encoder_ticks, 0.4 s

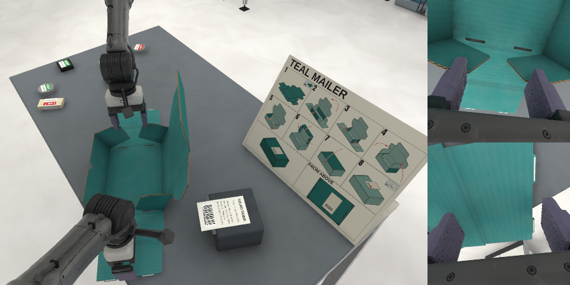R joints 53 50 -99 109 53 -63 67, 369 -235 38, 0 3 -100, 4 -100 -3, 94. L joints 71 39 -116 119 55 -58 3, 356 135 98, 2 -15 -99, -100 -4 -1, 70. Torso joints 571. Base. Camera 535 -574 751, 6 68 -73, 100 -9 0
2653,2620,917,3294,2648,1331,2815,94,2857,2497,729,3398,2676,1394,2079,70,571,0,0,2048

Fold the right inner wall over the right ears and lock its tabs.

2653,2621,917,3294,2648,1331,2815,94,2848,2492,726,3382,2678,1404,2072,46,571,0,0,2048
